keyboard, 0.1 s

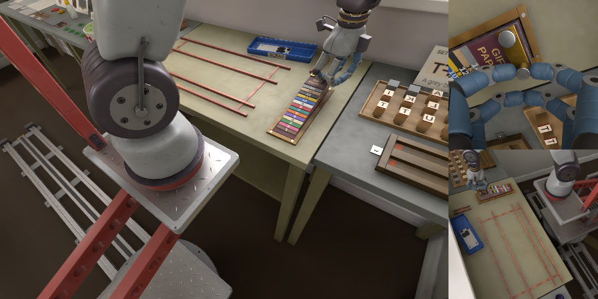R 255 389 516, 1 100 0, 85 -1 53, 13, tips 18 -15 130, 18 14 131, -18 7 130, -18 -7 130. Base. Camera 1225, -9 78 61, 99 11 0

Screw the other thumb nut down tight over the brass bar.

> z7 thumb 0 -3 0 index 0 3 0 middle 0 4 0 ring 0 -4 0
